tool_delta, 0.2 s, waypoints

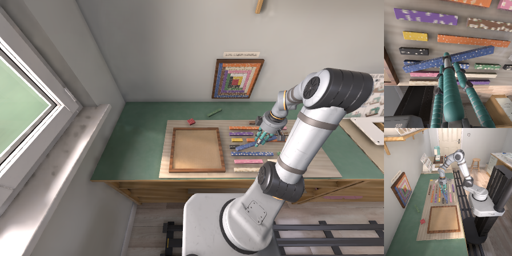R 377 641 426, 0 100 0, 67 0 75, 32. Base. Head 0 50. Camera 1519, 0 77 64, 100 0 0

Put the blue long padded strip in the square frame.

R545459500501501480493 B500500500
